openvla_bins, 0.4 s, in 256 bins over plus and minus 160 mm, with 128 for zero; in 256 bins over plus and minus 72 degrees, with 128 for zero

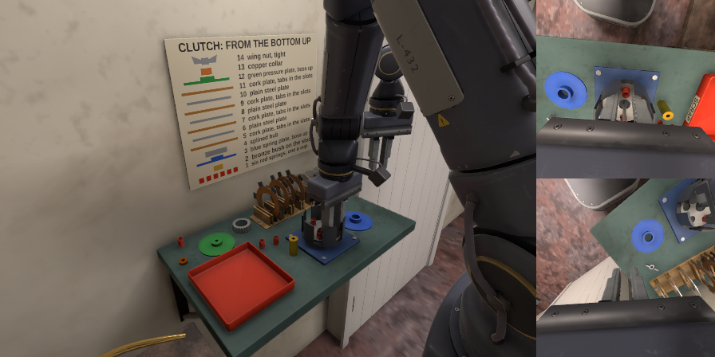R 258 -35 685, 4 90 43, -99 10 -11, 15. L 134 101 606, 4 90 43, -78 30 -54, 20. Base. Camera 408, -4 -90 -43

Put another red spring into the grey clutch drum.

128 128 128 128 128 128 34 128 124 125 128 128 128 35 128 128 128
